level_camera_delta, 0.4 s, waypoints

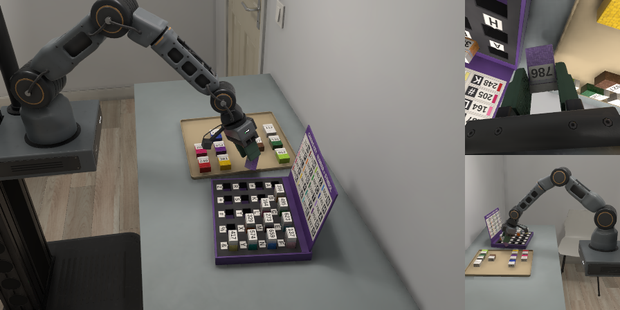R 61 719 1001, 41 91 -9, -49 31 82, 33. Base. Camera 804, 1 59 81, 100 -2 0

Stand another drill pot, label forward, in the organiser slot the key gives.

R526493443524522481496 B500500500
